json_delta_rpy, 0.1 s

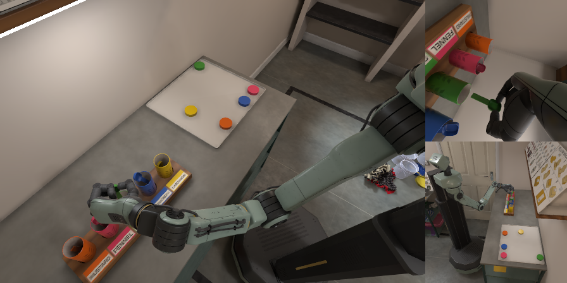R 246 695 211, 93 7 -37, -7 100 0, 10, tips 22 35 129, 24 75 130, 8 53 81, -14 50 73. Base. Camera -76 526 822, 52 -20 -83, -31 -95 4

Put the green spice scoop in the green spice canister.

{"arm": {"position": {"x": -0.5, "y": -0.6, "z": -0.7}, "rotation": {"roll": -0.2, "pitch": -0.2, "yaw": 0.1}, "grip": 0.07, "middle": {"middle_x": 1.0, "middle_y": 0.0, "middle_z": 0.3}}}
